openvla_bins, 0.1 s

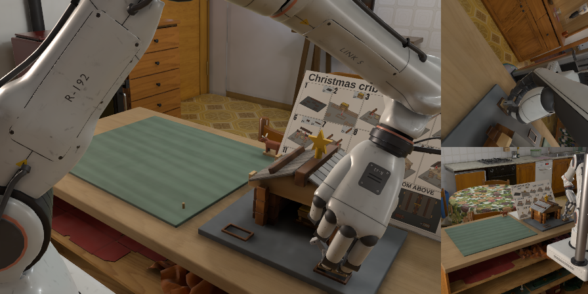R 202 178 696, -17 71 68, -52 52 -67, 10, tips 22 52 177, 34 84 178, 9 82 178, -15 61 79, -31 59 72. Base. Camera 502, 1 -92 -39

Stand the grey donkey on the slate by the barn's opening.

128 129 128 128 128 128 0 128 128 128 128 128 128 128 128 128 128 128 128 128 128 128 128 128 128
